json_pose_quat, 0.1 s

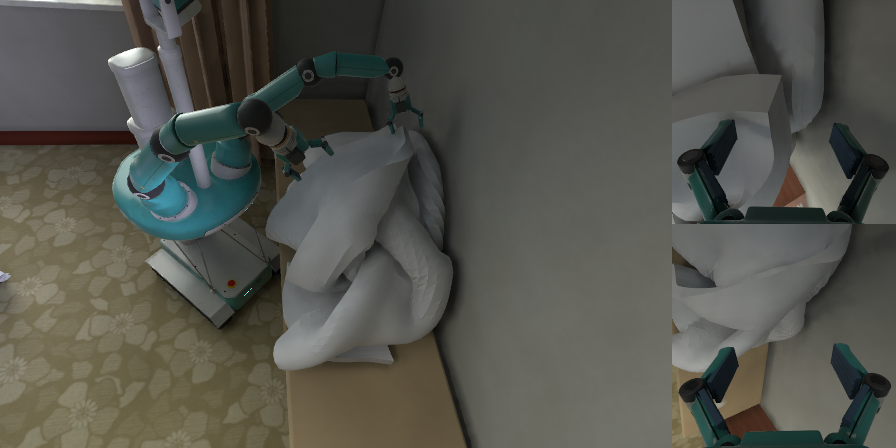R 553 27 1172, 30 55 -78, 39 68 62, 96. L 574 576 979, 50 5 -86, 74 49 46, 96. Camera 952 -527 1841, -29 53 -80, 79 60 11
{"right": {"position": [0.553, 0.027, 1.172], "rotation": [0.078, 0.242, 0.912, 0.322], "gripper": 0.096}, "left": {"position": [0.574, 0.576, 0.979], "rotation": [0.213, 0.480, 0.838, 0.150], "gripper": 0.096}}

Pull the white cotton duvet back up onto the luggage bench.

{"left": {"position": [0.558, 0.575, 1.012], "rotation": [0.212, 0.481, 0.838, 0.150]}}
